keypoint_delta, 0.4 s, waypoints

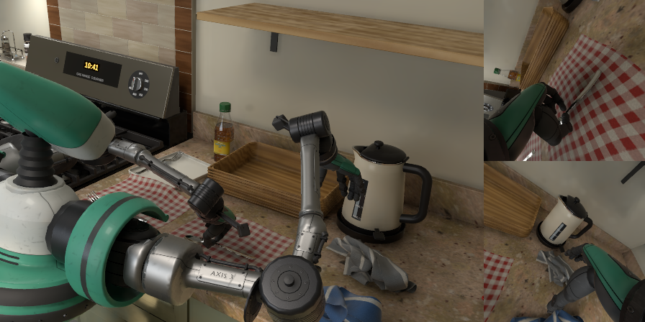R 214 539 985, -1 100 -1, 78 1 62, 96, tips 15 -12 123, 21 106 124, 4 106 125, -13 107 122, -28 104 102. L -41 711 1058, -29 94 17, -55 -1 -84, 0, tips 19 -35 106, 19 -55 108, 7 -45 64, -10 -42 58, -22 -42 52. Base. Camera 1638, 2 42 91, 100 -4 0

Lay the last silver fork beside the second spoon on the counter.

L500500500492500488508501512t498508501i498488500m500501508r500500503l500502503 B500500500
